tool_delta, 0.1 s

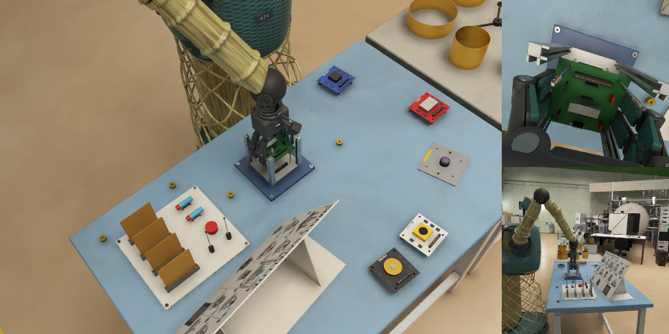R -32 1079 809, 0 100 1, -78 1 -63, 83. Base. Camera 2056, -7 82 57, 100 8 0

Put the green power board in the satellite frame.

R500500532500501500490 B500500500
